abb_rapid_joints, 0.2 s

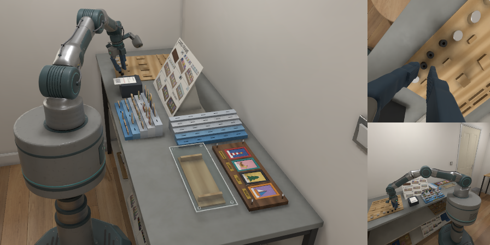R joints -75 67 51 -8 54 134, 259 744 52, 15 10 -98, 80 58 18, 22. Torso joints 194. Base. Camera 289 -1388 974, 13 84 -52, 99 -14 3
MoveAbsJ [-75.0,67.4,50.5,-8.4,54.1,133.6], vmax, fine, tool0;
g_MoveTo 21.9;
Set_torso [194.4];
Set_base [0.0,0.0,0.0];

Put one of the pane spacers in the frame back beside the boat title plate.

MoveAbsJ [-75.0,68.6,49.4,-8.4,54.1,133.6], vmax, fine, tool0;
